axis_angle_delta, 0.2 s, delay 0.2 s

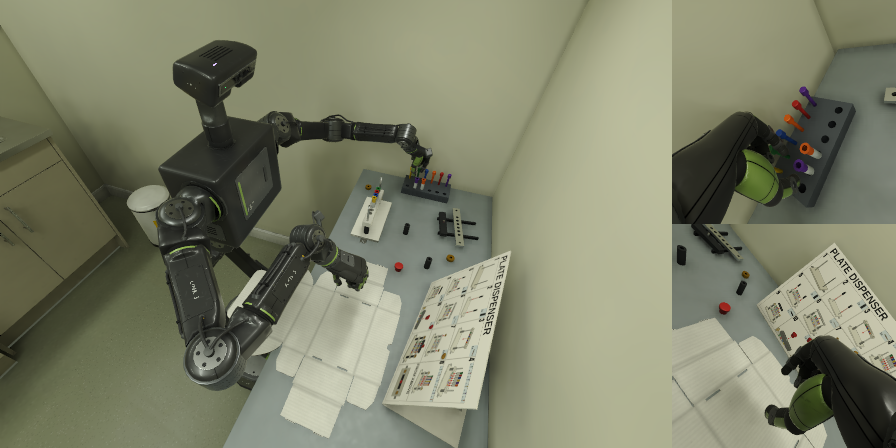R 414 -104 172, 0 0 -100, 94 33 0, 28, tips 15 17 124, 15 76 125, 6 43 74, -10 40 66, -21 39 59. L 513 540 119, 0 0 -100, -57 -82 0, 15, tips 15 -25 124, 15 -68 126, 6 -43 74, -10 -40 66, -22 -39 59. Base. Camera 525 -574 897, -22 66 -72, 95 32 1

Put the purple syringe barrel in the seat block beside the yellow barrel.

right position: 0.0 0.0 0.0; gripper: 2.7; thumb: 0.0 -0.1 0.0; index: 0.0 0.1 0.0; middle: 0.0 0.0 0.0; ring: 0.0 0.0 0.0; little: 0.0 0.0 -0.1
left position: 0.2 0.6 -1.4; rotation: 0.12 -0.04 0.99 3.6; gripper: 1.5; thumb: 0.0 0.0 0.0; index: 0.0 0.0 0.0; middle: 0.0 0.0 0.0; ring: 0.0 0.0 0.0; little: 0.0 0.0 0.0
base: 0.0 0.0 0.0
